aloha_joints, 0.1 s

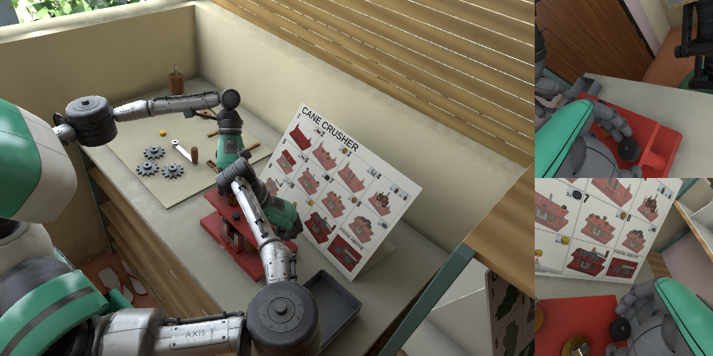R joints 124 50 -107 114 67 -96 107, 533 -220 134, 0 0 -100, 70 -72 0, 38, tips 15 20 124, 24 73 126, 6 73 125, -10 40 66, -22 39 59. L joints 103 7 -83 46 123 -97 -88, 557 -15 135, -1 1 -100, 65 76 0, 38, tips 15 -20 124, 23 -72 126, 6 -74 125, -10 -40 66, -21 -39 59. Torso joints 177. Base. Camera 47 -529 846, 59 43 -68, 66 -75 9
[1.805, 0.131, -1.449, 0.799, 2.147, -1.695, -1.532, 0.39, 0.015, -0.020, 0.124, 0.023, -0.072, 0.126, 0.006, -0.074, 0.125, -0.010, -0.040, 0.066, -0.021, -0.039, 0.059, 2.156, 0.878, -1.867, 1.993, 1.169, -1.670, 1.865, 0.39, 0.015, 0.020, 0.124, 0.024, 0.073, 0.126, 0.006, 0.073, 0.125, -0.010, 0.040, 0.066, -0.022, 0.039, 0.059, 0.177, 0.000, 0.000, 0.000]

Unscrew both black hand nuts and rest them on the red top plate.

[1.801, 0.155, -1.446, 0.839, 2.146, -1.669, -1.493, 0.17, 0.015, -0.032, 0.124, 0.023, -0.063, 0.125, 0.006, -0.062, 0.125, -0.010, -0.040, 0.066, -0.021, -0.039, 0.059, 2.157, 0.891, -1.866, 2.002, 1.161, -1.650, 1.831, 0.18, 0.015, 0.032, 0.124, 0.024, 0.063, 0.126, 0.006, 0.064, 0.125, -0.010, 0.040, 0.065, -0.022, 0.039, 0.060, 0.177, 0.000, 0.000, 0.000]
